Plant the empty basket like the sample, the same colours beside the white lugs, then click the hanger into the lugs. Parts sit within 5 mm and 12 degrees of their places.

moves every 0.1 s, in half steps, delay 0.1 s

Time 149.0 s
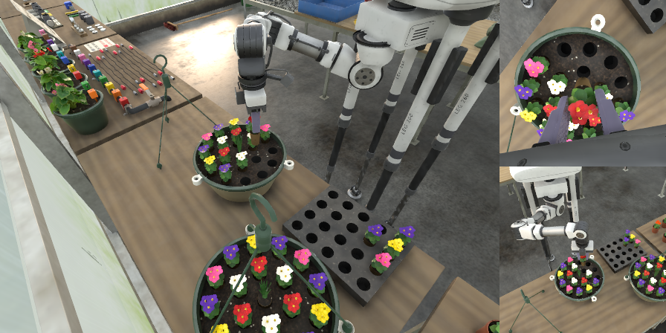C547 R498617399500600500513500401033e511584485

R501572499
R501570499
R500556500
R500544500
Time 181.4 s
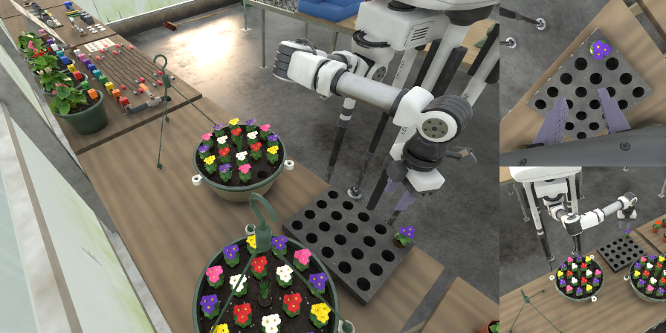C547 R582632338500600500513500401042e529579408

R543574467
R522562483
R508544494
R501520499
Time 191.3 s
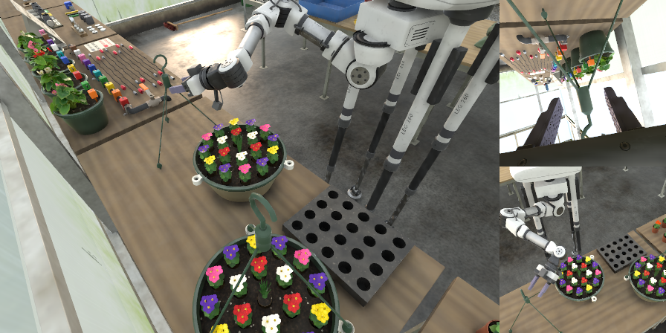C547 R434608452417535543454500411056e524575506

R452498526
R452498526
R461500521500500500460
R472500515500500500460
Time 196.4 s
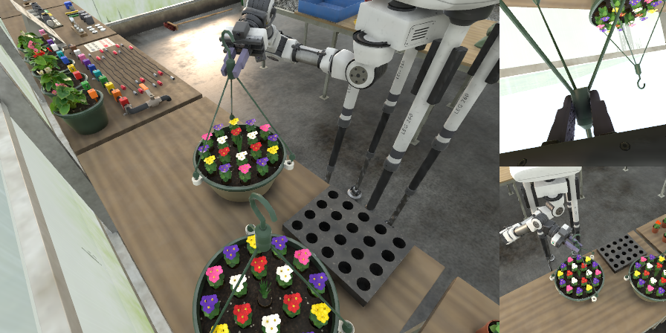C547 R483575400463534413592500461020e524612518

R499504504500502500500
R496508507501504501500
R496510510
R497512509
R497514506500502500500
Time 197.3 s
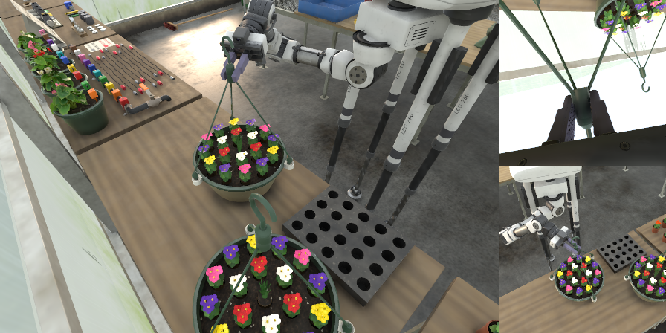C547 R482580402461534415591501458020e526615521

hold
hold
R500500500
R500506500
R500512500
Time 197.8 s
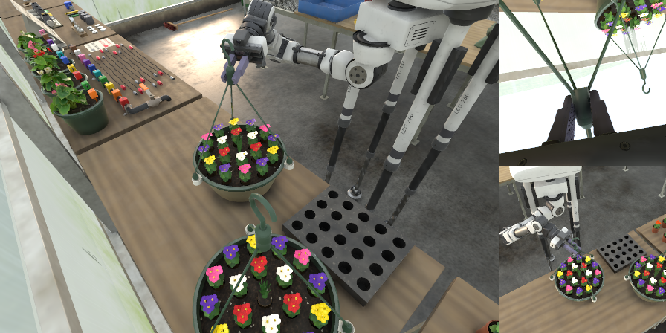C547 R482581402461534415591501458020e526616521

R500514500
R499518501
R497524500
R497528500
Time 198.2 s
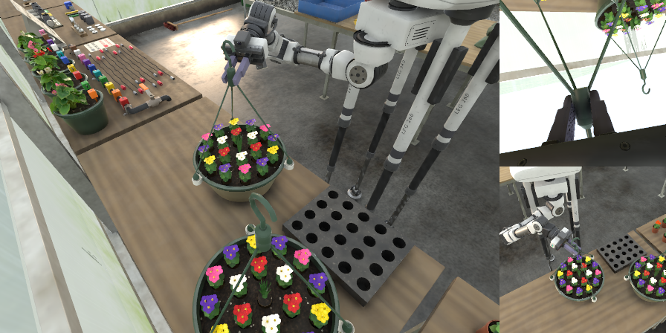C547 R483581402460533415591501458020e527617521

R497532500
R497534497
R496536496
hold
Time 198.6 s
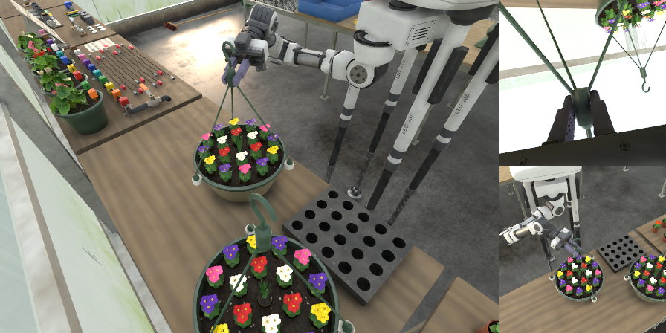C547 R483582401459531414591502458020e527618521

R496536496506500494500
hold
hold
R496530496
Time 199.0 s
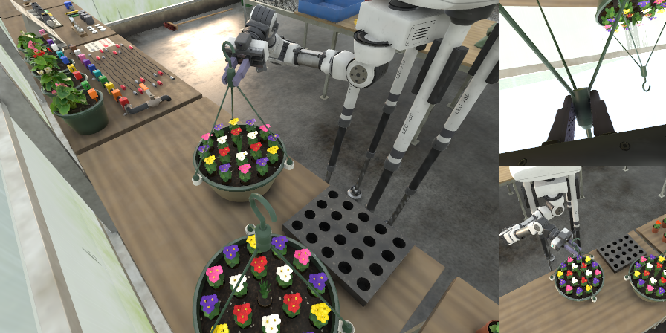C547 R483582401459530414590502457020e527619521

R499524496
R499520496
R500516497
R501512496
R501510496
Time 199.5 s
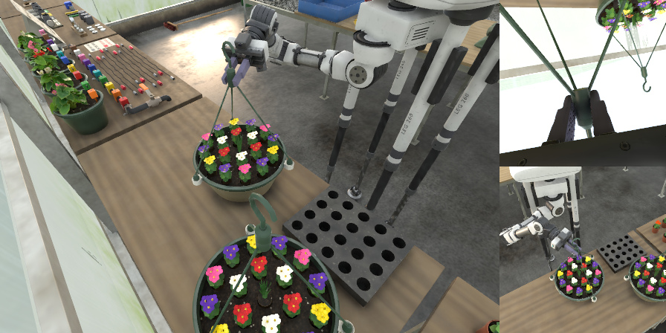C547 R483582401459531414590502457020e527618521

hold
hold
R503506497
R503504500
R503502500
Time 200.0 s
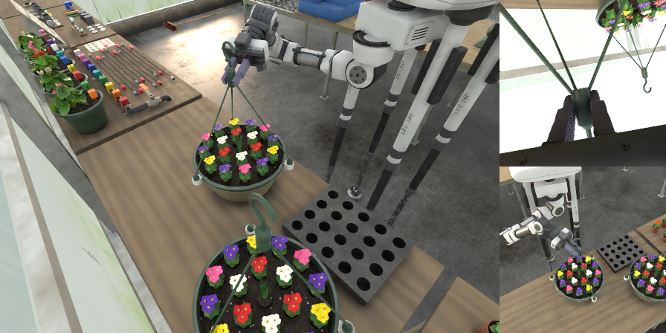C547 R483582401459532415590502457020e527617521

R503500500
R504498499
hold
hold
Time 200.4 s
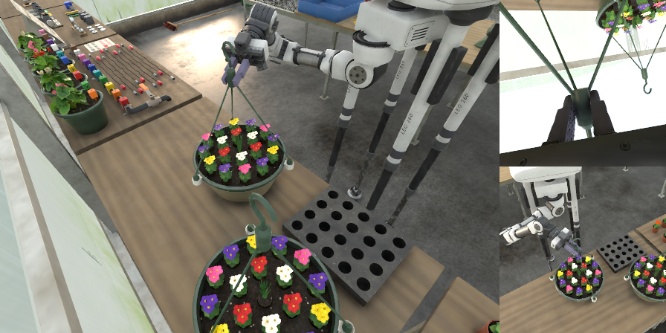C547 R483582401459533415590502457020e527617521

R500500500500500500500
hold
hold
hold
R500500500500500500510
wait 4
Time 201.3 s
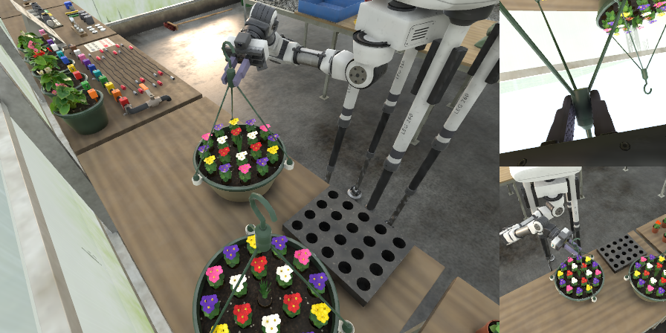C547 R483582401459533415590502457030e527616521

R500500500
R503500503500500500526
R509498511
R516494527501498499500
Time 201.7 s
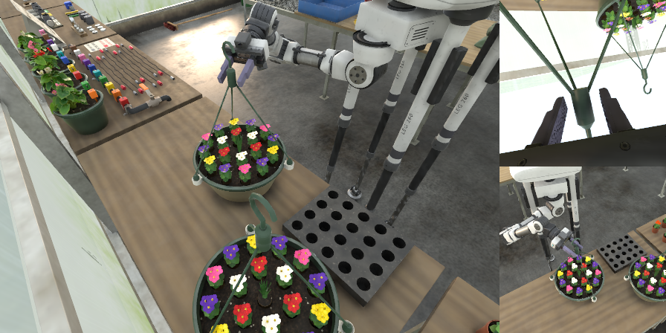C547 R483582402459533415590502457056e527617522

R524490548
R530488567
R535488581
R540486586
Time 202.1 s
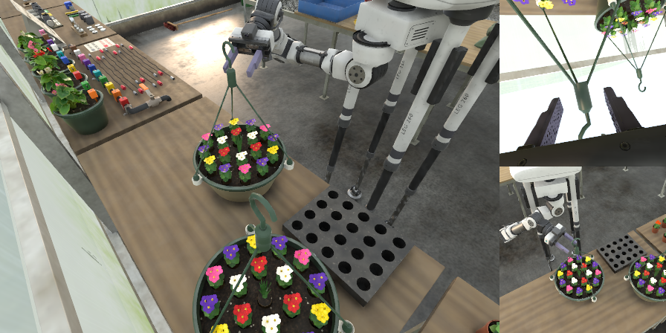C547 R489579415460533415591501457056e535620529

R537486580
R530490565e533528521
R521494545e513534504
R512496525e497528492
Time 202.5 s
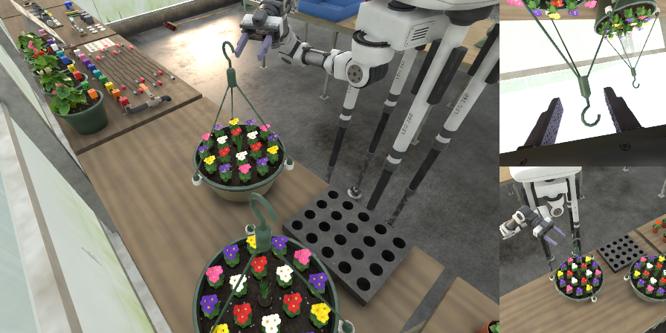C547 R496577428460533415591501458056e542626534

R504498510e493512490
R500500503
hold
hold
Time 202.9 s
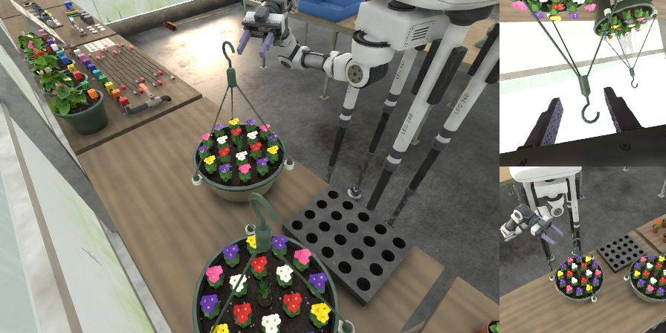C547 R496577430460534415591501458056e541628533

hold
hold
R499500499
hold
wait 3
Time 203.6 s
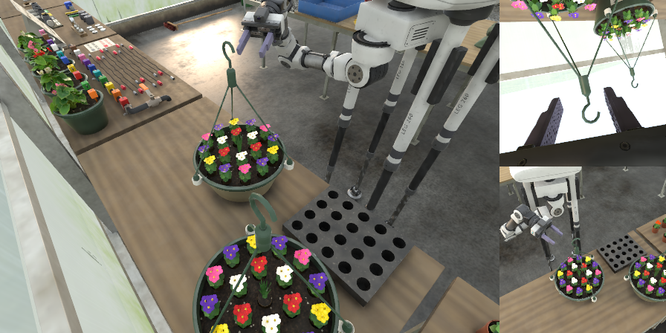C547 R496577430460534415591501458056e541627532

hold
hold
hold
hold
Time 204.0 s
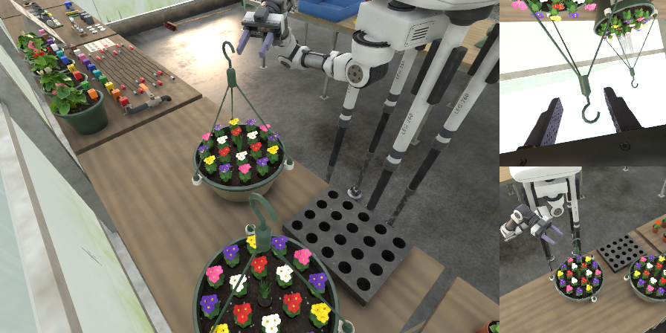C547 R496577430460534415591501458056e541627532

hold
hold
hold
hold
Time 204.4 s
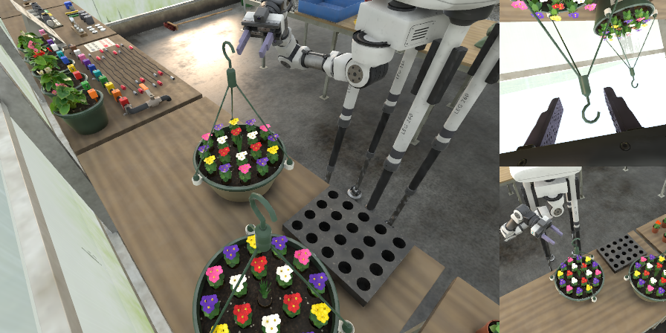C547 R496577430460534415591501458056e541627532

done
